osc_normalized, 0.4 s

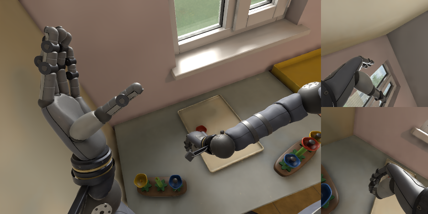R 459 4 89, 3 23 -97, 99 -13 0, 11, tips 15 32 124, 24 59 126, 6 58 125, -10 41 57, -22 41 52. L 401 171 681, 5 -80 60, -71 -45 -55, 96, tips 15 12 123, 21 -106 124, 4 -106 125, -13 -107 122, -28 -104 102. Camera 193 171 811, 59 -20 -78, -50 -85 -17

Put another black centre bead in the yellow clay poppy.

[0.035, 0.516, 0.209, -0.005, 0.002, 0.301, 1.00, 0.000, 0.000, 0.000, 0.000, 0.000, 0.000, 0.000, 0.000, 0.000, -0.003, 0.007, -0.005, 0.000, 0.000, 0.000, 0.000, 0.000, 0.000, 0.000, 0.000, 0.000, -1.00, 0.000, 0.000, 0.000, 0.000, 0.000, 0.000, 0.000, 0.000, 0.000, 0.000, 0.000, 0.000, 0.000, 0.000, 0.000]
